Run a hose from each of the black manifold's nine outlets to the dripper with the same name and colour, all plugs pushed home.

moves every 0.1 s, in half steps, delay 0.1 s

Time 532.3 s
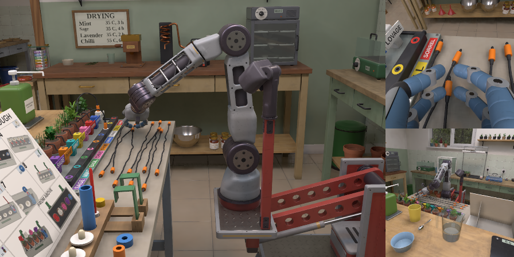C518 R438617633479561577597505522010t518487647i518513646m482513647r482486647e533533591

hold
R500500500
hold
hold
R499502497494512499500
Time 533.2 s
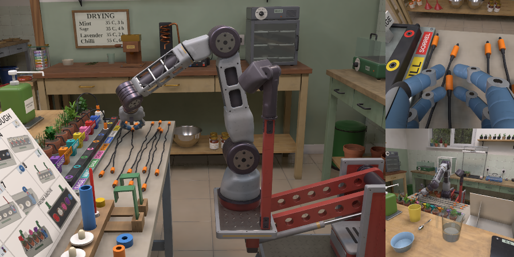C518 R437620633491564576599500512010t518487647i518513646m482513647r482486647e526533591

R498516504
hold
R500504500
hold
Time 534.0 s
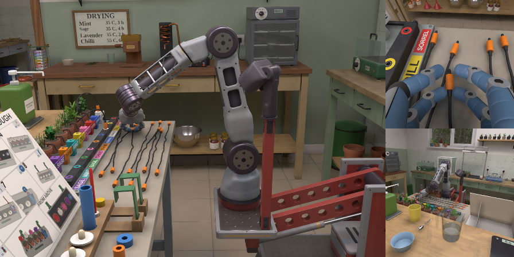C518 R437621633491564576599501512019t518482647i518517647m482508644r482490645e525534591

Rm500481490r500519490
Rm500481489
hold
hold
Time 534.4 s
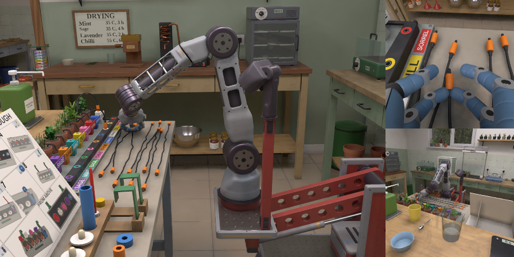C518 R437621633491564576599501512030t518477647i518523646m482508644r482491645e525534590

hold
hold
hold
hold
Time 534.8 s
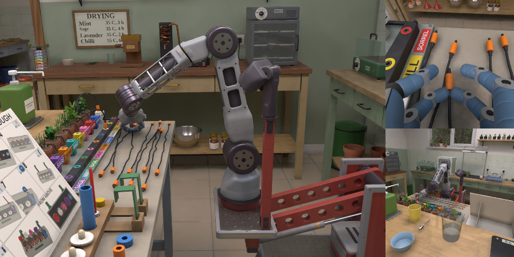C518 R437621633491564576599501512030t518477647i518523646m482508644r482491645e525534590

hold
hold
hold
hold
R500490500
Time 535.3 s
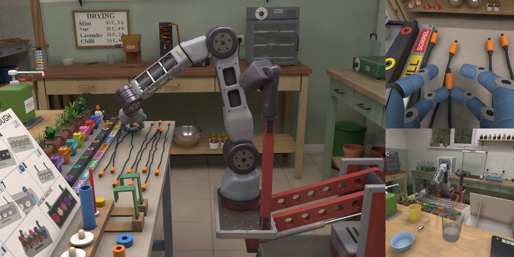C518 R437621633491564576599501512030t518477647i518523646m482508644r482491645e525534590

R501474498497502501500
R498452495492508507500
R495440493484518517500
R492432489473528526500
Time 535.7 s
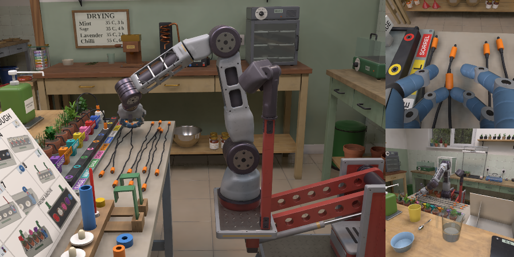C518 R437614632492568573600506506030t518477647i518523646m482508644r482491645e529533591

R491434484463538535500
R485436476459542539500
R481442472459544539500
R477448467459544539500
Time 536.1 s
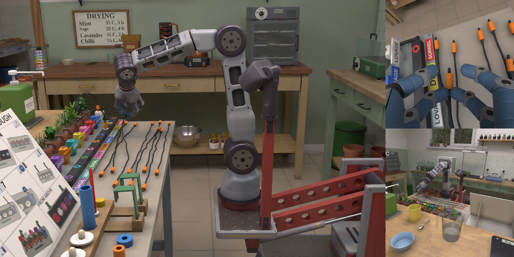C518 R434603628491581558594526478030t518477647i518523646m482508644r482491645e533533592

R474454464459544539500
R469458461459544539500
R466464457459542539500
R461472454458542541500
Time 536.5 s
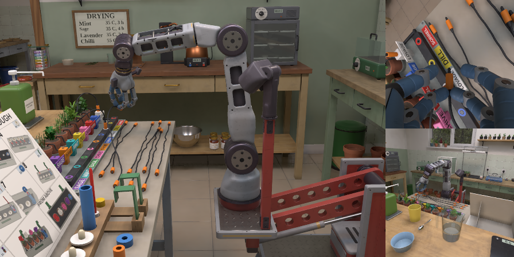C518 R428594620482591537573538443030t518477647i518523646m482508644r482491645e534532592

R457478452458542541500
R451486451459542539500
R448494452459542539500
R444506452456544540500
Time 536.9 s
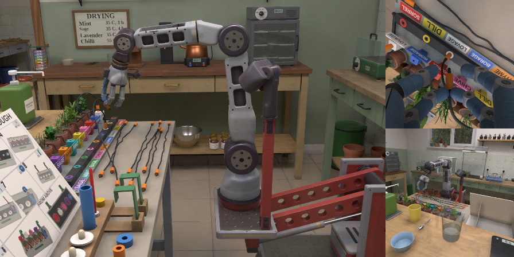C518 R419590610465592519541533415030t518477647i518523646m482508644r482491645e536532592

R441516457456542540500
R442528465460540537500
R446534474466536534500
R455536483472528528500
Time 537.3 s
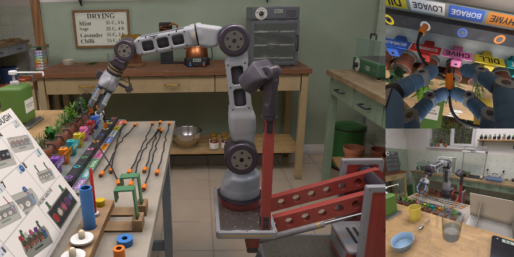C518 R407593601445583507507513401030t518477647i518523646m482508644r482491645e536532592

R469530490480520521500
R484518496489512512500
hold
hold
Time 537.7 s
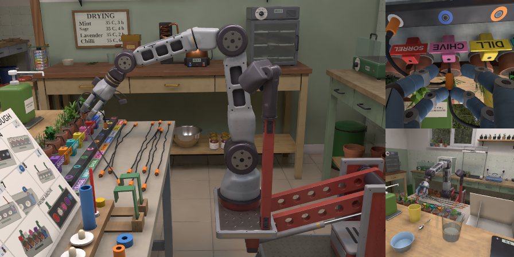C518 R401598599436576505493501400030t518477647i518523646m482508644r482491645e534532592

hold
hold
hold
hold
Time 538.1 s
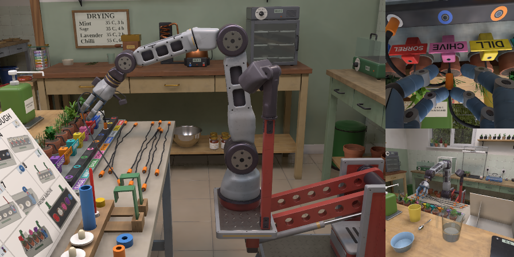C518 R401598599436576505493501400030t518477647i518523646m482508644r482491645e534532592

R499514502500500504500
R498528504501500507500
R498530504501500507500
R497520501
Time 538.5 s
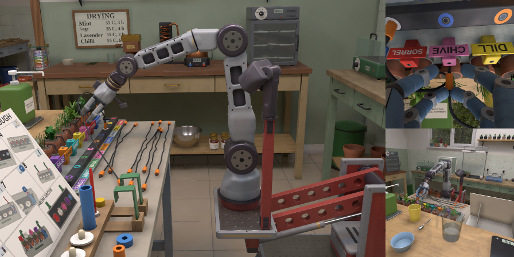C518 R401602600433574505493501400030t518477647i518523646m482508644r482491645e534532592

R500516500
R500514500
R500508500
R500506500
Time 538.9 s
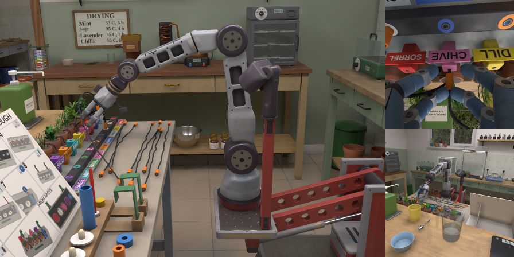C518 R400604600432573505493501400030t518477647i518523646m482508644r482491645e534532592

hold
hold
R499510502
R497516501
R497524501
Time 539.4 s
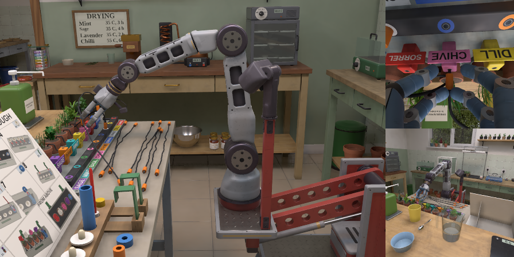C518 R400605600432573505493501400030t518477647i518523646m482508644r482491645e534532592

R500528500
R500530500
R500534500
R500534500
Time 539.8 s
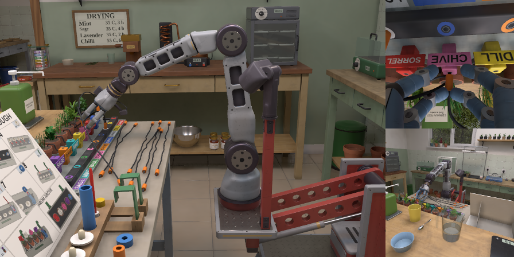C518 R400606600431572505493501400030t518477647i518523646m482507643r482490644e534532592

R500532500499500493500
hold
hold
hold
R497508501
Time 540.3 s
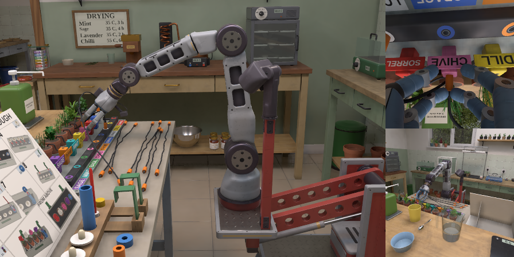C518 R400607600431572505493501400030t518477647i518523646m482508643r482490644e533532592

R497496501
R497492501
hold
hold
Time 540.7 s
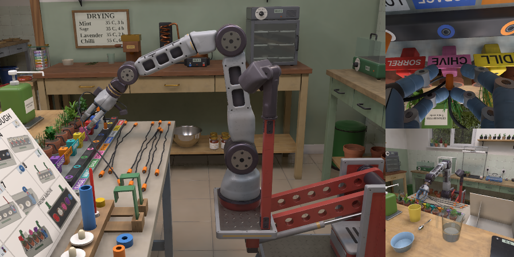C518 R400607600433574505493501400030t518477647i518523646m482508644r482491644e533533592

hold
hold
Rt500478500i500518501m500511499r500489499
Rt500470500i500521502m500513501r500486501
Ri500521501m500516503r500483503
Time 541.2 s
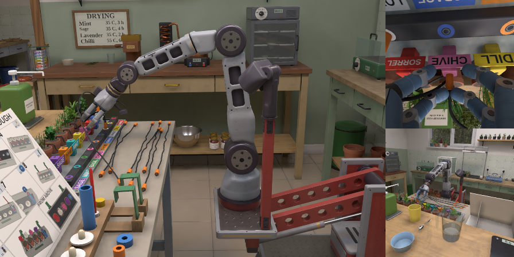C518 R400606600433574505493501400047t518467648i518530647m482509642r482489643e533533592

Ri500518499m500521505r500479504
Rm500522504r500479503
Rm500521502r500480501
Rm500519500r500481500
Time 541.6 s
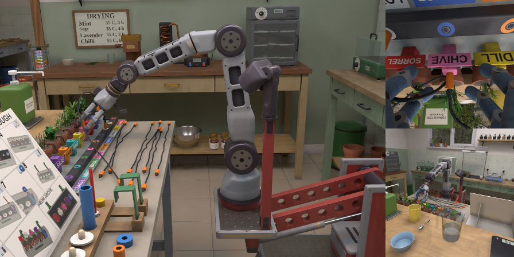C518 R400606600433574505493501400088t518448647i518551647m482537648r482462648e533533592

Rm500516499r500485499
hold
Rm500506499
hold
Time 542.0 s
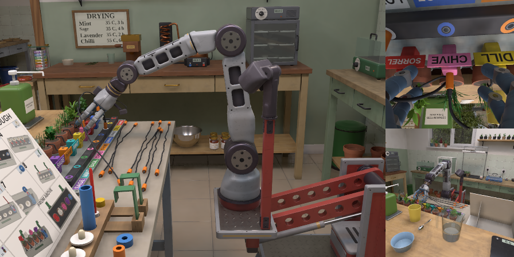C518 R400606600433574505493501400089t518448647i518552647m482551647r482448647e533533592

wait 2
R515484497t500506500i500497500m500497500r500503500
R537466490t500509500i500493500m500494500r500506500
R561444474496504495500t500512500i500490500m500491500r500509500
R574436455490508488500i500489500m500489500r500511500
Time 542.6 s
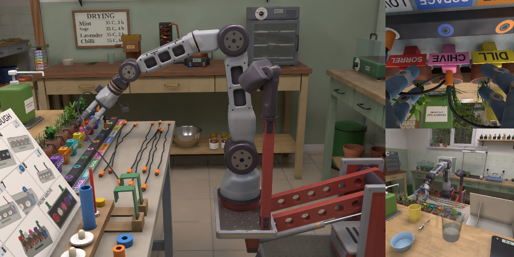C518 R403603599433574505493501400082t518452647i518550647m482550647r482450647e537532592

R580434429483514477500t500505500i500488500m500489500r500511500
R582446410474520464500t500503500i500488500m500488500r500512500
R575462393466528453500t500504500i500488500m500488500r500512500
R566474384462532448500t500507500i500488500m500488500r500512500
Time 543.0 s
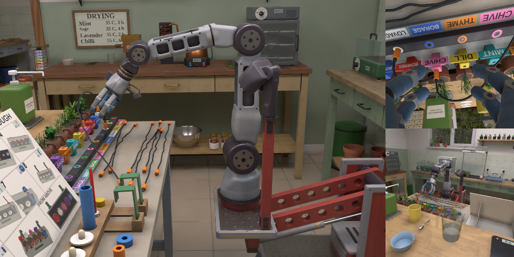C518 R419591587444583503483492402060t518460647i518537647m482538647r482462647e548532592

R556488378459534444500t500509500i500488500m500488500r500512500
R550498375458532443500t500511500i500495500m500489500r500507500
R543512376458532443500t500511500i500495500m500494500r500506500
R539518376458532443500t500504499i500494499m500494499r500506499
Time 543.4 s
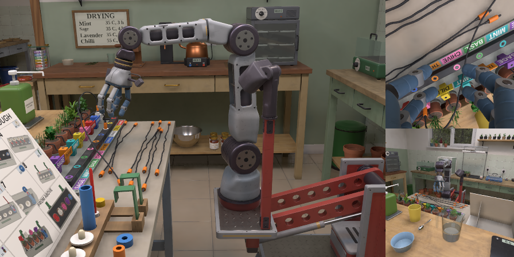C518 R434588560480597485453477415036t518472647i518524647m482523647r482476647e537532590

R531528378458534443500t500516495i500474491m500476491r500526491
R527538381458534443500t500503500i500498500m500499500r500502500
R522548385458534443500t500507498i500492497m500492497r500508497
R521558389459534444500t500496502i500512504m500512504r500488504
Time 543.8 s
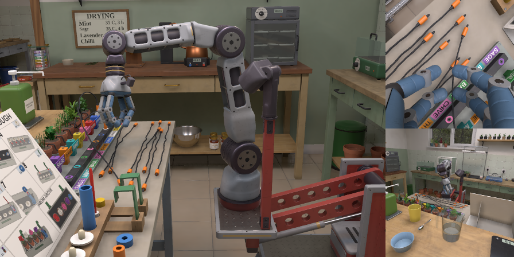C518 R440593538506593464429478433009t518483644i518509643m482509643r482491643e527533587

R516570402460532447500
R512580418464530453500
R504576446471524462500r500497501
R500564470478518473500m500501500
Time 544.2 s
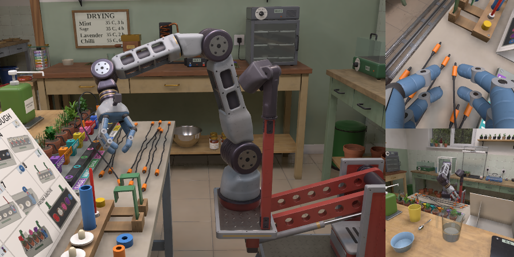C518 R445607516527572436410495457024t518480646i518520646m482520647r482480647e514536583

R496538491488510484500
R499516497
hold
R500502500
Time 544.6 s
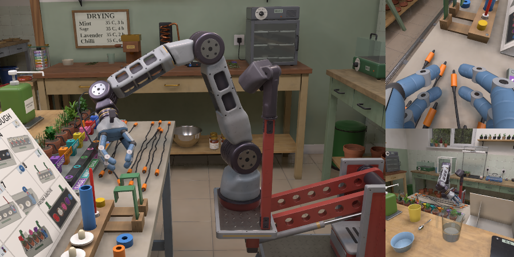C518 R445613514529564429407501462025t518480646i518520647m482520647r482480647e511538582

hold
hold
R498506495500502500500t500501500i500498500m500498500r500502500
R498512487500504500500t500504500i500495500m500495500r500505500
R497516485r500505500
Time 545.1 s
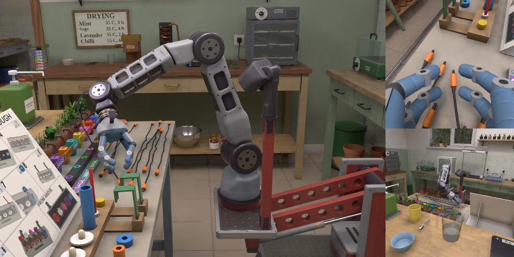C518 R445614513529564429407501463024t518480646i518520647m482520647r482480647e511538582

R498516487500504500500t500504500i500496500m500496500r500504500
R498516492t500503499i500494498m500494498r500507498
R498516495t500512495i500482492m500482492r500519492
R498520495t500501500i500499500m500500501r500501500
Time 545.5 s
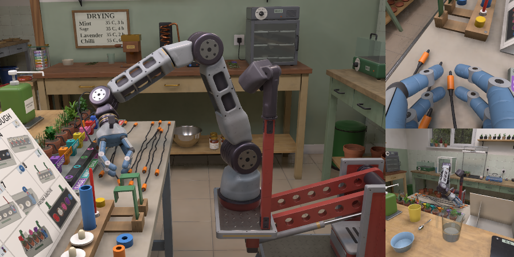C518 R444617511527564428406501465013t518485646i518514646m482513646r482487646e510538581

R501522494t500505499i500493498m500493498r500507498
R502522496t500495503i500509504m500507503r500492503
R501516498
Rm500507502r500492502
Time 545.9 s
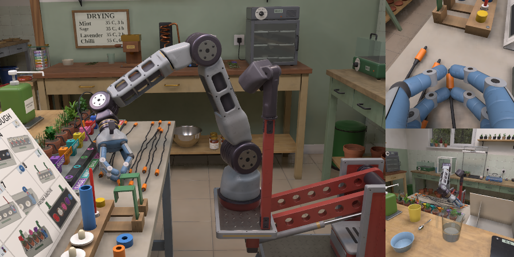C518 R444621510527564428406500465005t518488645i518509645m482510645r482491645e508539580

R501504498r500496501
Rr500496501
Rm500504502r500496502
Rm500504502r500495502
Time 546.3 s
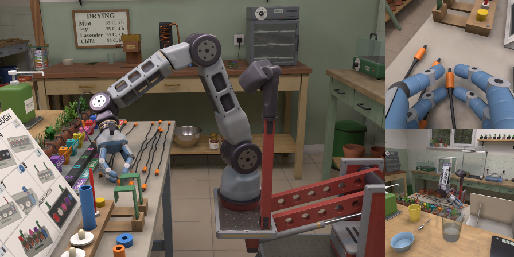C518 R444622510527564428406500465012t518486646i518514646m482513645r482488645e508539580

Rm500505502
Rm500505502r500494502
Rt500491500i500509500m500482491r500518491
Rm500480490r500520490
Rt500493500m500482491r500518491
Rm499486493
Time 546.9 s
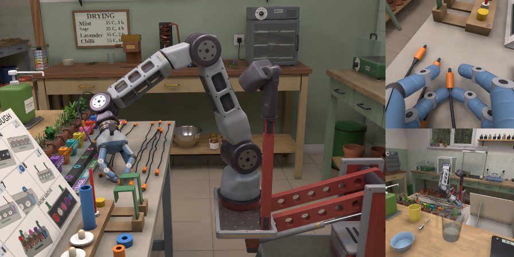C518 R444622510527564428406500465027t518478647i518521646m482509644r482491644e508539580

Rm499486493
Rm499486493
Rm499486494
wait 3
R499486502
R498468504501500503500
R498444512506494510500
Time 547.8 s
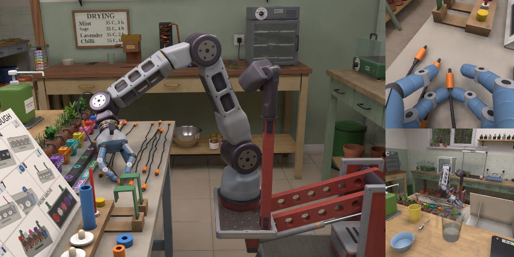C518 R444620510527564428406500465030t518477647i518523646m482509644r482491644e508539580

R498432521514486521500
R497426532522476535500
R495432543530468545500
R492440554533464549500
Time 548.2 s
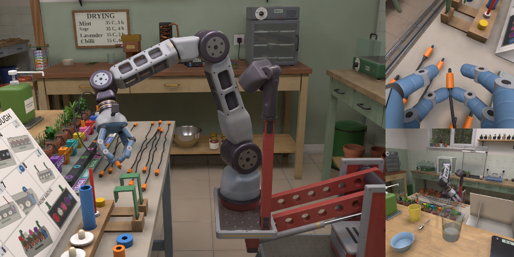C518 R443608515522576439412489454030t518477647i518523646m482509644r482491644e515536582

R488448561535464550500
R485458567535466550500
R483466570535466550500
R478476575535464550500
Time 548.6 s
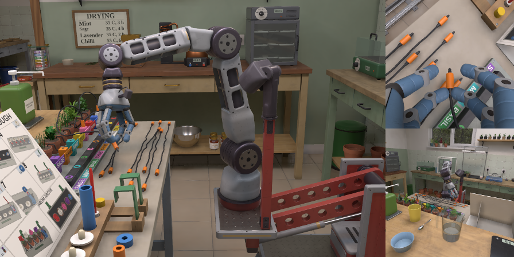C518 R440598528505593463433475430030t518477647i518523646m482509644r482491644e525534585

R475484577535464553500
R469494579535464553500
R465502579536466551500
R458512575535466550500
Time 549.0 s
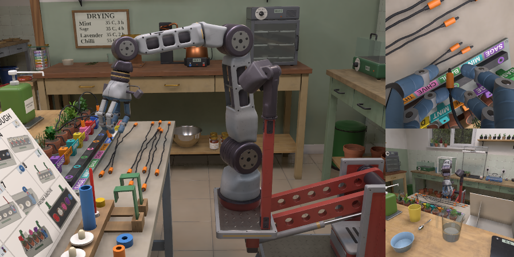C518 R434596545477596483463475410030t518477647i518523646m482509644r482491644e535532589

R453522572535466550500
R447536562533468549500
R447544549530470545500
R455544528524476535500
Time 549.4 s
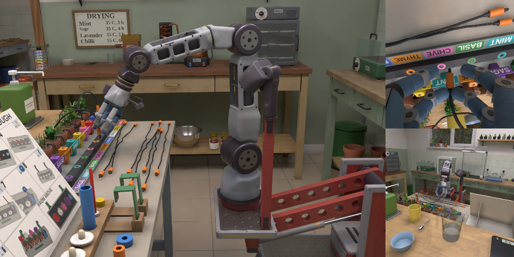C518 R423600558449586495492489401030t518477647i518523646m482509644r482491644e544532592

R467536514516482525500
R482524504509490514500
hold
hold
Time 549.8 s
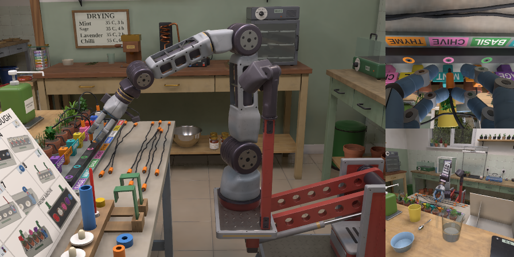C518 R417606561437577497504499400030t518477647i518523646m482509644r482491644e544532592

R500500500
hold
R497506501
R492520502
R492526502
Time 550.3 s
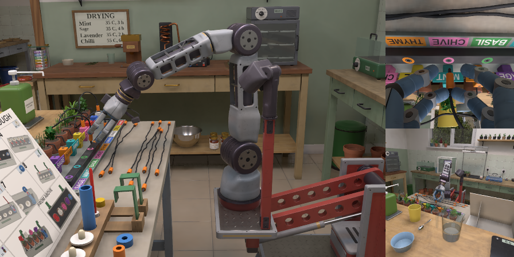C518 R417607561436577497504499400030t518477647i518523646m482509644r482491644e543532592

R496524503
R500516500
R500516500
R500512500
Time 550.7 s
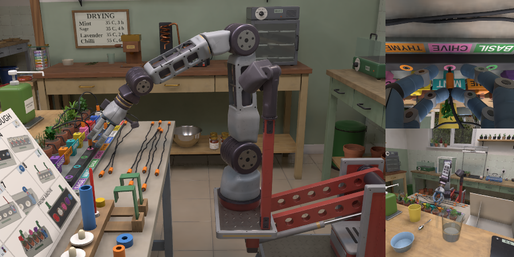C518 R416612562437577497504499400030t518477647i518523646m482509644r482491644e541532591

hold
R500504500
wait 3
R498510499
R498516499
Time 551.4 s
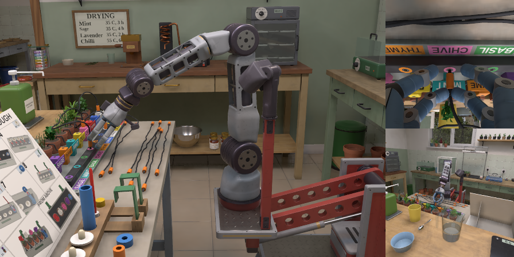C518 R416612562436577497504499400030t518477647i518523646m482509644r482491644e541532591

R498522499
R500524500
R500530500
R499534502
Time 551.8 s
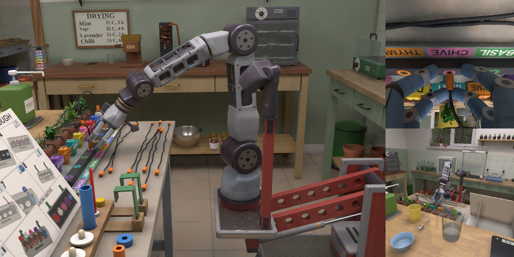C518 R416614562435576497504499400030t518477647i518523646m482509644r482491643e540532591

R499528502
hold
hold
R502508501
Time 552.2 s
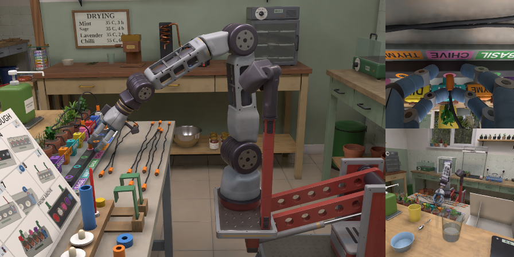C518 R415615562435576497504499400030t518477647i518523646m482509644r482491643e540532590

R502496501
R502494501
R500496500
hold
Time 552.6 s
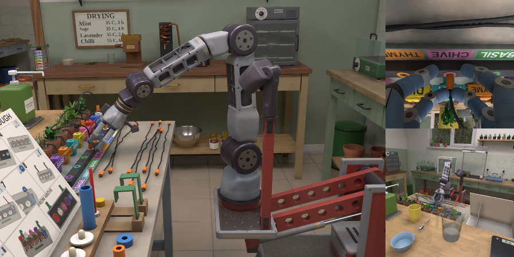C518 R416614562436577497504499400030t518477647i518523646m482509644r482492644e540532590

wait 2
Rt500502500i500497500m500509502r500491502
Rm500515503r500484503
Ri500498500m500517503r500482504
Rm500510501r500490502
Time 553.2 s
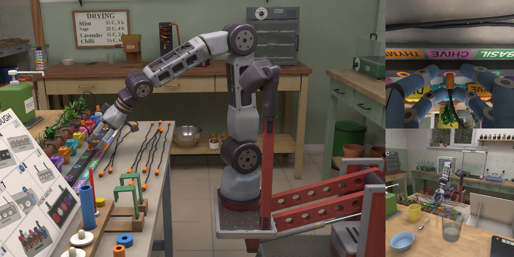C518 R416614562437577497504499400027t518479647i518521646m482514645r482486645e540532590

R504496500m500501500r500499500
R514484503
R528468508m500497500r500503500
R543448521504496497500r500502500
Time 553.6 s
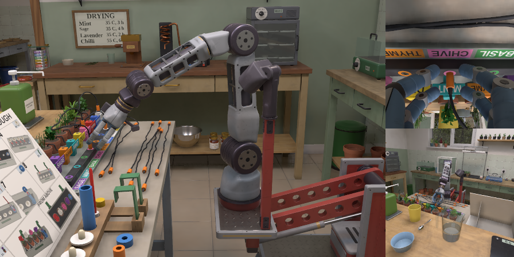C518 R417612562436577497504499400026t518479647i518521646m482522647r482478647e543532592

R553434537509492491500
R555430563519484481500
R548440584528474472500
R537452601535466464500
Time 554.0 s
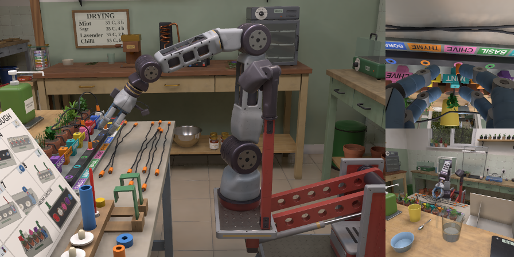C518 R426601569441581499509505401026t518479647i518521646m482521647r482479647e553532594

R527462612539462460500
R517476618543460457500
R509484620545460458500
R500494620545460458500
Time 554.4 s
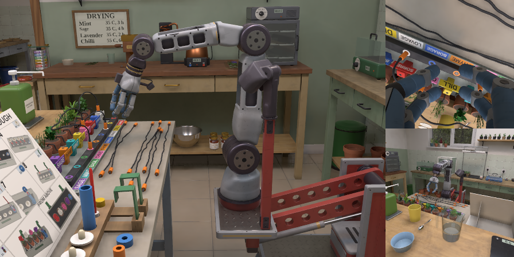C518 R433593590463592508538523410026t518479647i518521646m482521647r482479647e551532592

R496502618545462458500
R493510616546462456500
R489516614546460456500
R486524612543460457500
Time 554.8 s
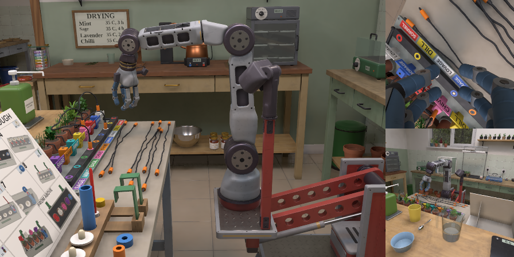C518 R434593614484595529568531433026t518479647i518521646m482521647r482479647e538532592

R483532609543460457500
R480542605545460458500
R480550598545460458500
R481560587543462462500
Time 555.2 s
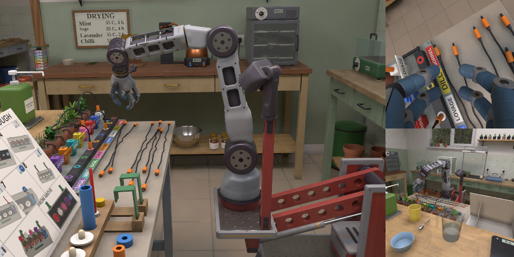C518 R431599639501583556592521468026t518479647i518521646m482521647r482479647e522534594

R481568574539464464500
R485566549531470471500
R490556524523478478500
R494532506513488489500
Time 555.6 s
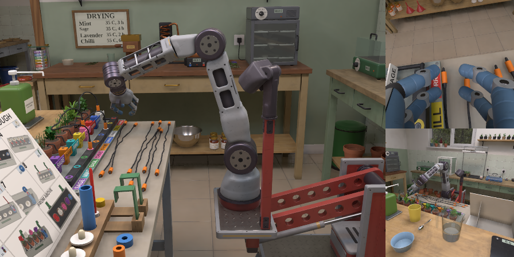C518 R428611652503567574600503493026t518479647i518521646m482521647r482479647e514536595

hold
R499502502
hold
hold
